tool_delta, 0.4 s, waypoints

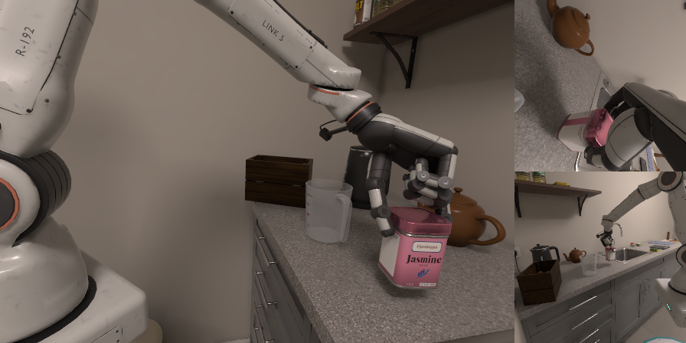R 276 170 401, 1 90 -44, 100 -1 0, 44, tips 22 21 177, 21 110 178, 9 63 90, -14 60 80, -31 59 73. Camera 310, 1 21 98, 100 -3 0

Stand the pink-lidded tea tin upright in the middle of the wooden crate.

R484500467500500500485t501523497i502476496m500501499r500502499l501500500
